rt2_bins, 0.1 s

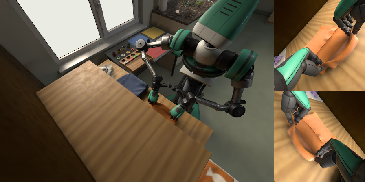R 419 -150 34, -4 -1 -100, 93 37 -4, 2, tips 16 34 124, 21 51 126, 3 51 125, -13 47 122, -27 49 109. L 424 25 35, -3 0 -100, -95 30 3, 1, tips 15 -34 125, 21 -50 125, 2 -50 125, -12 -47 122, -28 -49 109. Base. Camera 879 113 949, -41 -41 -81, -65 76 -6

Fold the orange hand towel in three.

0 132 128 133 127 130 128 255 128 128 128 128 127 127 128 128 128 128 128 128 128 128 128 132 128 133 129 131 128 255 128 128 128 128 128 128 128 128 128 128 128 128 128 128 128 128 128 128
